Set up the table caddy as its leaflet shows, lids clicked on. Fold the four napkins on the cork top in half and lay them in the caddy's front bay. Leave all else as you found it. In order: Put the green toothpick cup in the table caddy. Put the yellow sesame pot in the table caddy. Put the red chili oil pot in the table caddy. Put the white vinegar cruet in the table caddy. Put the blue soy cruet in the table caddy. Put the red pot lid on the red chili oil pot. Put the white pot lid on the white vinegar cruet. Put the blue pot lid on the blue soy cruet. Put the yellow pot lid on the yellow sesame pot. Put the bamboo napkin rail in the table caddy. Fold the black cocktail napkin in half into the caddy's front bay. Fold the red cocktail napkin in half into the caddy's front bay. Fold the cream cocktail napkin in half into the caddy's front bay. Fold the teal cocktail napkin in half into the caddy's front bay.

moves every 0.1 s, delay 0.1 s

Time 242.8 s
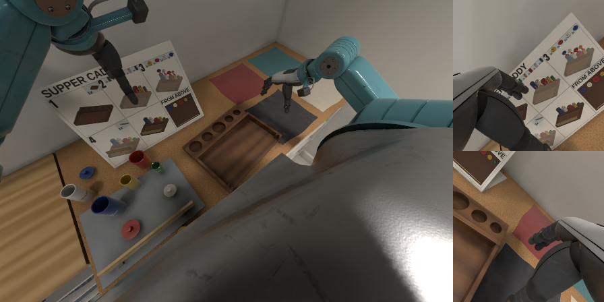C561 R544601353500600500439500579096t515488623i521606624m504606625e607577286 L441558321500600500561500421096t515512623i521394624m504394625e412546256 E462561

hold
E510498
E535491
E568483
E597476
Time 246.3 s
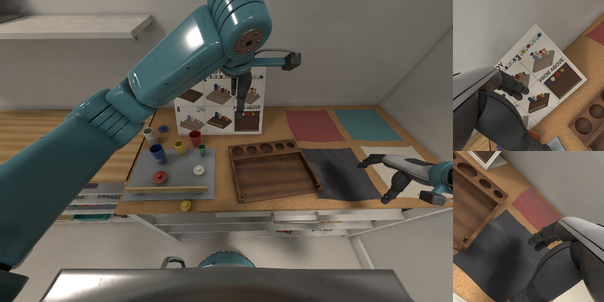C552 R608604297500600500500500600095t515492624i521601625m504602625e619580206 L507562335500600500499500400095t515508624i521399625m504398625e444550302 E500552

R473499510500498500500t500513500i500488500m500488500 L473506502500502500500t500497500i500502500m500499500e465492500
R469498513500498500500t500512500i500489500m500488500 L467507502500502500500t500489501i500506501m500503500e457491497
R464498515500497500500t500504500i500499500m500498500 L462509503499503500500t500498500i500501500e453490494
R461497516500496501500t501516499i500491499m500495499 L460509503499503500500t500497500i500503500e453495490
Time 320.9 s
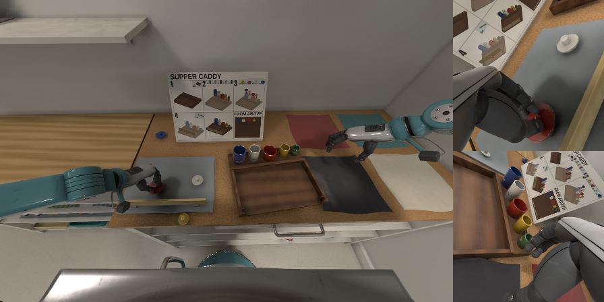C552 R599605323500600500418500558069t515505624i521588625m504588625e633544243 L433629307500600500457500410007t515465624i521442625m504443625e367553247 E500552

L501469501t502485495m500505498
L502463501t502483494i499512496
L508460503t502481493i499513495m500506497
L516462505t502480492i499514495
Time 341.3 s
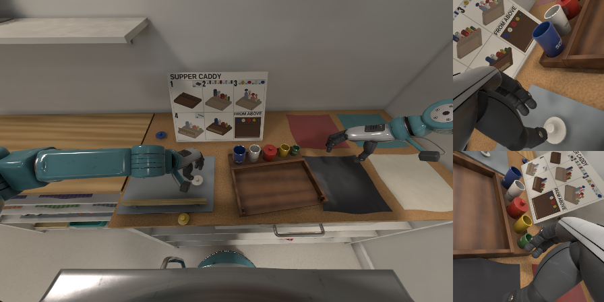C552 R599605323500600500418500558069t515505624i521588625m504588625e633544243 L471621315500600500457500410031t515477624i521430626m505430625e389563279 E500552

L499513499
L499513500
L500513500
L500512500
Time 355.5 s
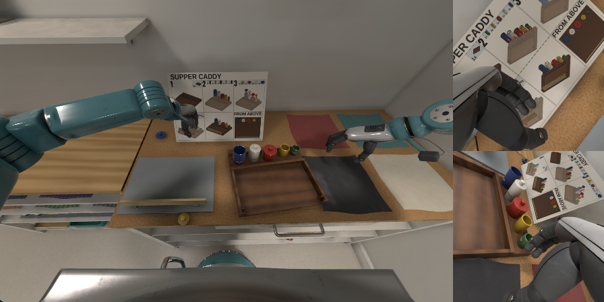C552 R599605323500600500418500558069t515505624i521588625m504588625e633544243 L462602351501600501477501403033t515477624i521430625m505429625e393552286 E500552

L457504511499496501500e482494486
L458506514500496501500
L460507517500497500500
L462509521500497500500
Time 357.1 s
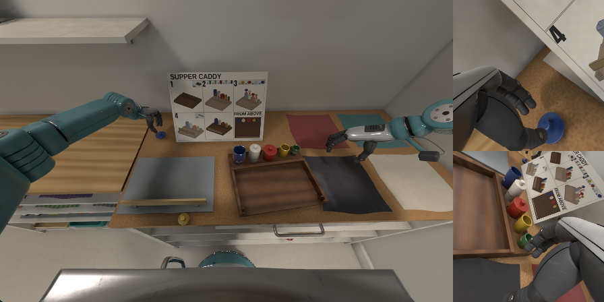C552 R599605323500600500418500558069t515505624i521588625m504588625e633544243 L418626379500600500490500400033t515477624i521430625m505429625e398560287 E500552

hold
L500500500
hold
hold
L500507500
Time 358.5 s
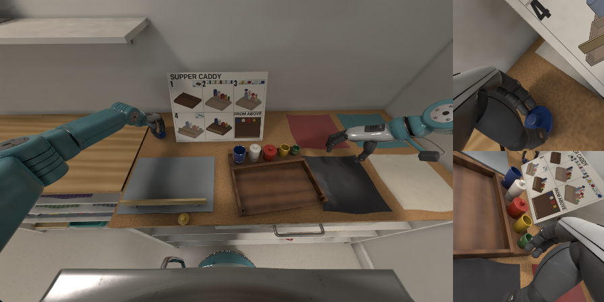C552 R599605323500600500418500558069t515505624i521588625m504588625e633544243 L418634379500600500490500400031t515477624i521430625m505431625e401564288 E500552

Lt500496501i500504501m500505500
Lt500497500i500504500m500505500
Lt500496500i500505500m500505500
Lt500495500i500506500m500505500
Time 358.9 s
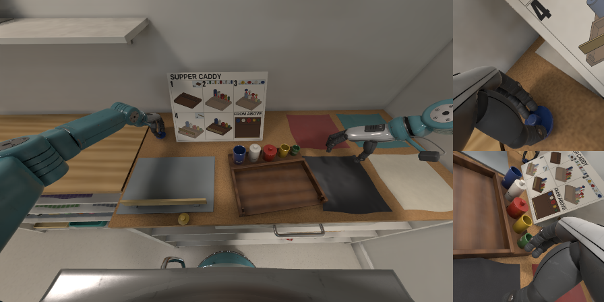C552 R599605323500600500418500558069t515505624i521588625m504588625e633544243 L418634379500600500490500400020t515472624i521436625m505438626e401564288 E500552

Li500505500m500505500
Lt500495500i500505500m500505500
Lt500495500i500506500m500506500
Lt500494500i500505500m500500499
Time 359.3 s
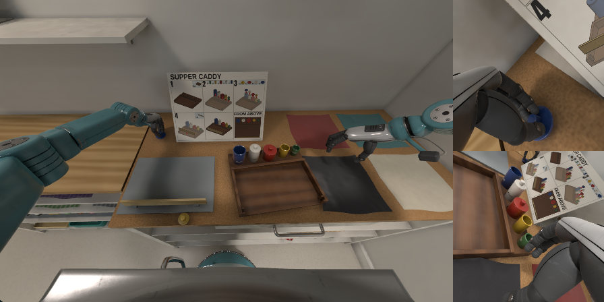C552 R599605323500600500418500558069t515505624i521588625m504588625e633544243 L418634379500600500490500400011t515468625i521442626m505443626e401564288 E500552

Lt500499500i500506500
Lt500494498i500504498m500504498
Lt501487495i499508496m500507498
Lt501484495i499509496m500507498
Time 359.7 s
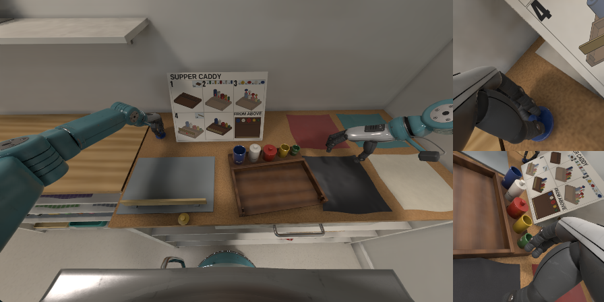C552 R599605323500600500418500558069t515505624i521588625m504588625e633544243 L418634379500600500490500400009t515467625i522444626m504443625e401564288 E500552

hold
hold
R499500500t500506500i500494500m500494500 L500496500
R498500499t500511500i500489500m500489500 L500491500
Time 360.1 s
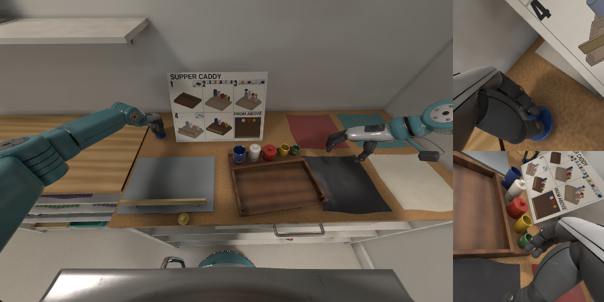C552 R599605323500600500418500558068t515505624i521588625m504588625e633544243 L418634379500600500490500400007t516466625i522445626m504444625e401564288 E500552

R497500498t500512500i500488500m500488500 L500483501
R496500498t500511500i500488500m500488500 L500477500
R494500497t500510500i500495500m500494500 L503471497
R492500496t500503500i500495500m500495500 L507468492
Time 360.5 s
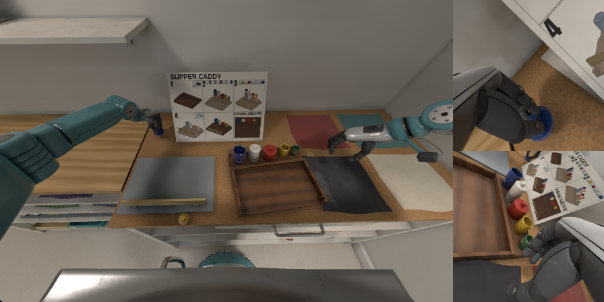C552 R598605323500600500419500558041t516518625i521573625m504574626e633544243 L418626379500600500490500400007t516466625i522445626m504444626e398561287 E500552

R492500496t500503500 L513470483500501500500
R492500496 L519475475500503500500e479485488
R491500496t500506499i500496499m500497499 L523479471499504500500t501484495i499510496m500507498
R490500495t500501500i500499500m500499500 L525482470499503500500t501482493i499511495m500507497
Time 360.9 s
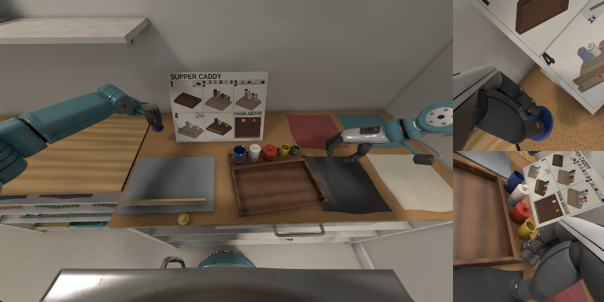C552 R594605321500600500419501558033t516522625i521570625m504570626e633544242 L424614371500600501488501401007t516466625i522445626m504444626e390555283 E500552

R491500495i500501500 L528484471499503500500t501480493i499512495m500508497
R491500496t499499500m500501500 L531485473499503499500m501508496
R491500496 L534487476500503499500
R491500496 L536489478500503500500
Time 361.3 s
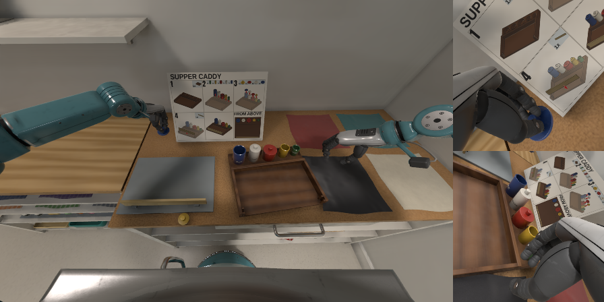C552 R590605319500600500419501558032t515523624i521570625m504570625e633544241 L436607359500600500484500401005t516465624i522446625m504444626e385552279 E500552

R491500496 L538491481
R491500496 L540492485499502500500t501484494i498509496m500507496
R491501496 L542494488499502500500t501482493i498510496m500508496e517498516
R491501496 L542496490500502500500t501484494i498509496m500507497e520498517
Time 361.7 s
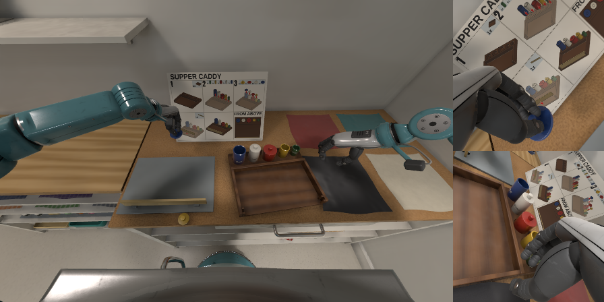C552 R586605317501600500418501558032t515524624i521570625m504570625e633544241 L455603351500600500480500402006t516465624i522446625m504444625e391552284 E500552

R491500495 L542497490500502500500t500486495i499507497m501506497
R491500495 L542496490
R491500496 L543496490499501500500
R491500496 L543496491500502500500
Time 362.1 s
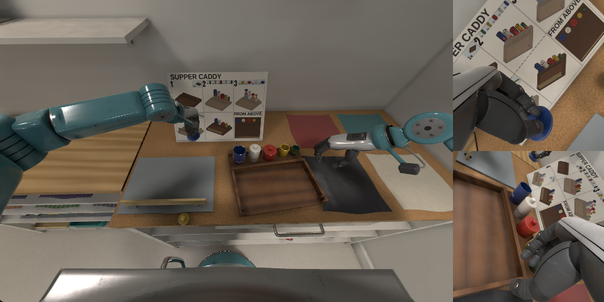C552 R582605315500600500419501558032t515524624i521570625m504570625e633544241 L473602346500600500478500402006t516465624i522445625m504444626e401553291 E500552

R491500496 L542497491e530500516
R491500495 L542497491500501499500e531499515
R491500496 L542496491500502500500e532500513
R491500496 L542496491500502500500e533500511
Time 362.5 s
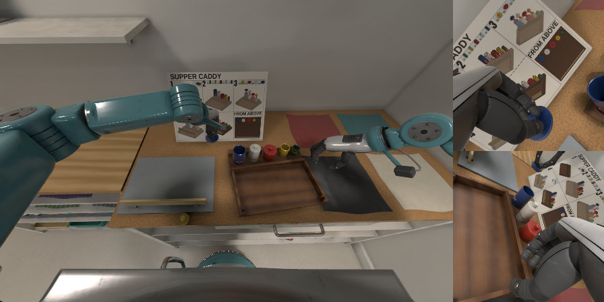C552 R579605314500600500418501558032t515524624i521570625m504570625e633544241 L489601343500600500476500403006t516465624i522445625m504444626e411553296 E500552

R491500496 L542496491e536499510
R491500495 L542498491500501500500e536500508
R492500496 L537503492500502500500e532503505
R492500496 L529510493e526506502
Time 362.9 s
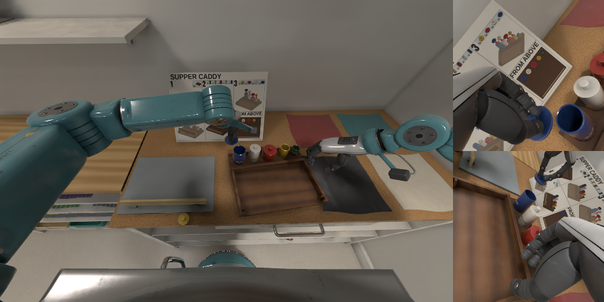C552 R575605312500600500419501558032t515524624i521570625m504570625e633544241 L507600339500600500474500403006t516465624i522445625m504444626e426553300 E500552

R493501497 L517516496e515509500
R495501498 L506519498e505510499
R497500499 L500516500
R498499499 L500510500
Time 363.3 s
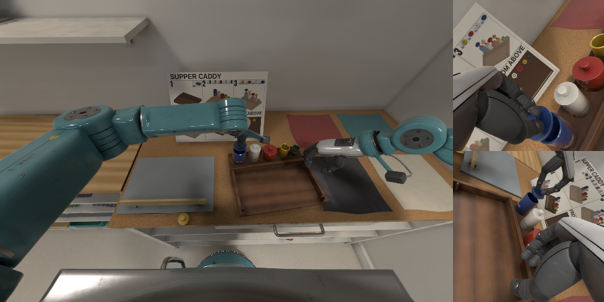C552 R572605311500600500418501558032t515524624i521570625m504570625e633544241 L513606337500600500474499404006t516465624i522445625m504444626e434556301 E500552

hold
hold
hold
L500501500502500500500
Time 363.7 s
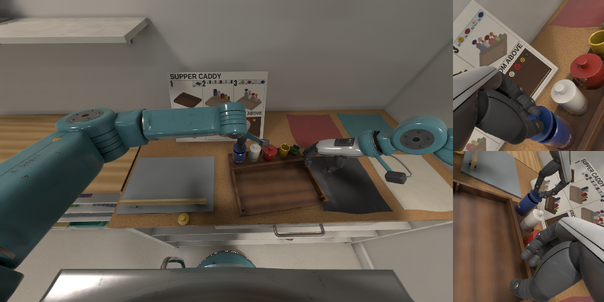C552 R572605311500600500419500558032t515524624i521570625m504570625e633544241 L513608337500600500474500404006t516465624i522445625m504444626e434558300 E500552

L500501499504500501500
L500501498
L500501499502500501500
L500503500
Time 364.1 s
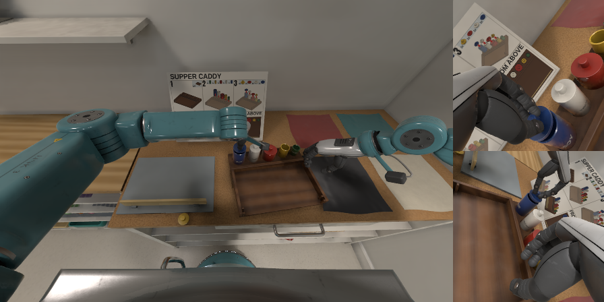C552 R572605311500600500419500558032t515524624i521570625m504570625e633544241 L513608337499600503474503404006t516465624i522445625m504444626e434558300 E500552

L500503500500500500500
L500503500
L500503500
L500503500
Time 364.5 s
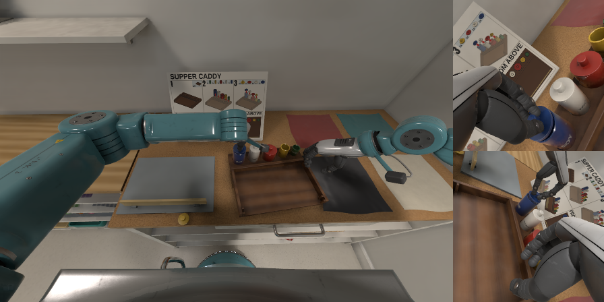C552 R572605311500600500418500558032t515524624i521570625m504570625e633544241 L513610337499600504474503404006t516465624i522445625m504444626e434559300 E500552

L500503500
hold
L500501500
hold
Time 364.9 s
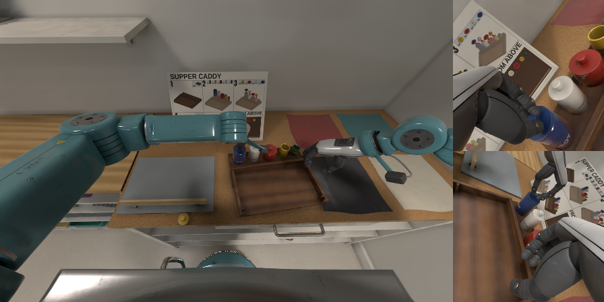C552 R572605311500600500418500558032t515524624i521570625m504570625e633544241 L513611337499600504474503404006t516465624i522445625m504444626e434559300 E500552

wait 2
L500501500
L500503500
L500504500
L500506500i499508497m501507497
L500508500t501484495i499510497m501508497
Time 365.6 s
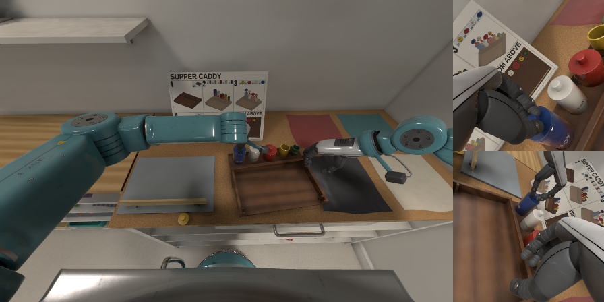C552 R572605311500600500418500558032t515524624i521570625m504570625e633544241 L513611337499600504474504404006t515466624i522445625m504444625e434560300 E500552

L499509500t501482494i499511496
L499509500t501481493m500509496
Li498511495
hold
hold
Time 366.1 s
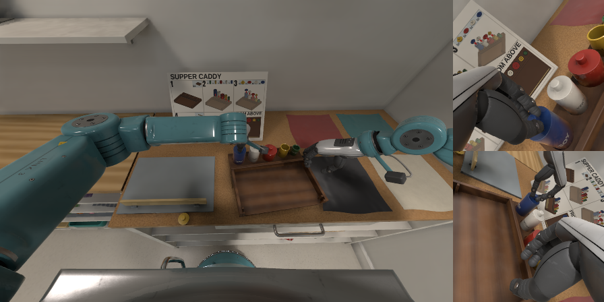C552 R572605311500600500418500558032t515524624i521570625m504570625e633544242 L513612337499600504473504404006t515466624i521446625m504444626e434560300 E500552

hold
L499506500
L499504500
R500500501 L499501500
L499499500
L499498500
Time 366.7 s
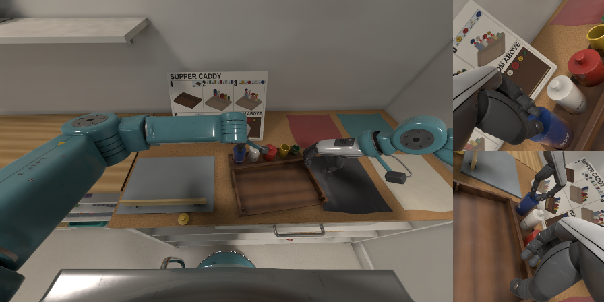C552 R572605311500600500419500558032t515524624i521570625m504570625e633544241 L513611337499600504474503404006t515466624i521446625m504444626e434560300 E500552

L500497500t501486496i500507497m501507497
L500497500
hold
Li499507497
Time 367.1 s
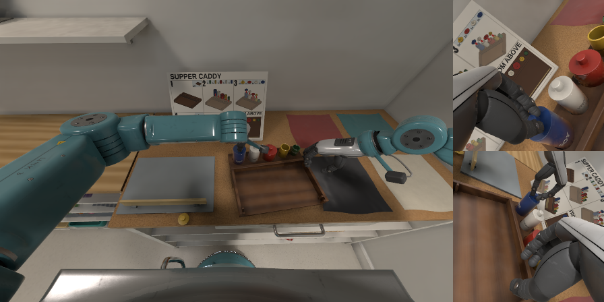C552 R572605311500600500418500558032t515524624i521570625m504570625e633544241 L513611337499600504474503404006t515466624i522446625m504444626e434560300 E500552

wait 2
L500501500
L500502500
L500502500
L500502500
